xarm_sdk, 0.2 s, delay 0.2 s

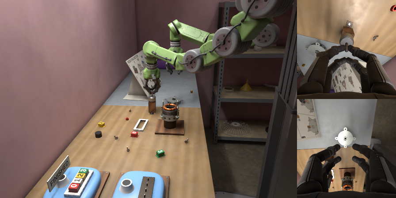R 449 -331 205, 0 1 -100, -99 -11 0, 29, tips 18 -23 147, 18 23 147, -18 23 146, -18 -23 146. L 560 -184 127, 10 -22 -97, 92 40 0, 2, tips 18 9 146, 18 -9 146, -18 -5 145, -18 5 145. Base. Camera 214 987 563, 28 -89 -37, -96 -28 -4
right.set_servo_cartesian([449.3, -330.8, 205.0, -180.0, 0.3, -83.9])
right.set_gripper_position(197)
right.move_thumb(18.3, -22.6, 146.7)
right.move_index(18.4, 22.7, 146.8)
right.move_middle(-18.4, 22.9, 146.4)
right.move_ring(-18.4, -23.0, 146.4)
left.set_servo_cartesian([559.9, -184.4, 126.9, 179.9, 14.1, 113.4])
left.set_gripper_position(13)
left.move_thumb(18.4, 8.7, 146.3)
left.move_index(18.4, -9.2, 146.3)
left.move_middle(-18.4, -5.2, 145.2)
left.move_ring(-18.4, 5.1, 145.2)
base.move(0.0, 0.0, 0.0)

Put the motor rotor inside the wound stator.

right.set_gripper_position(196)
right.move_thumb(18.3, -23.3, 147.3)
right.move_index(18.4, 22.6, 146.9)
right.move_middle(-18.4, 22.6, 147.0)
right.move_ring(-18.4, -22.6, 147.0)
left.set_servo_cartesian([559.9, -184.8, 168.7, 179.9, 14.1, 113.5])
left.set_gripper_position(0)
left.move_thumb(18.4, -7.6, 137.8)
left.move_index(18.4, 14.4, 133.4)
left.move_middle(-18.4, 13.6, 134.5)
left.move_ring(-18.4, -13.7, 134.5)
